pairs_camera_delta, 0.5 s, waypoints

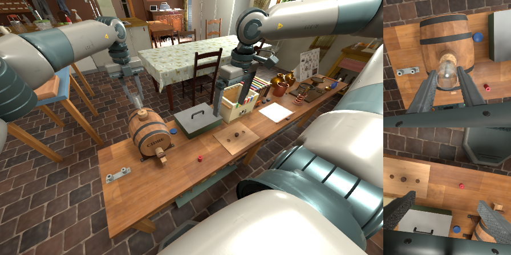R 152 -83 519, 0 69 73, -83 40 -38, 128. L -262 -140 609, 1 69 72, 85 -39 36, 41. Base. Camera 729, 0 -68 -73

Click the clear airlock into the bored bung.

R: position x=-2 y=+0 z=-1 rotation rx=-0.1 ry=+0.0 rz=+0.0 | L: position x=+1 y=-2 z=+4 rotation rx=+0.6 ry=+0.0 rz=+0.1 grip=-10 | base forward=+0 left=+0 turn_left=+0.0
